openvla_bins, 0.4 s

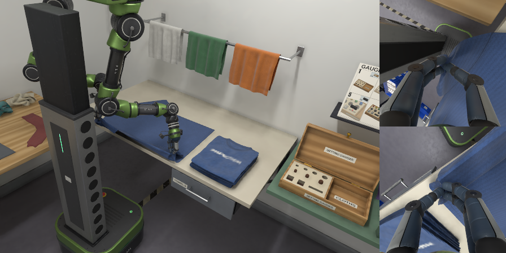R -92 137 1625, -8 84 53, -45 -51 74, 0, tips 0 -6 146, 12 8 147, -12 8 148. L -551 -56 1747, -30 93 21, 22 -15 96, 0, tips 0 9 145, 12 -2 146, -12 -3 146. Base. Camera 1854, 8 -84 -53

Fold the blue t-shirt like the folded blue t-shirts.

136 118 135 127 138 134 0 128 128 128 128 128 128 128 128 128 152 98 146 124 133 131 0 128 128 128 128 128 128 128 128 128 128 128 128
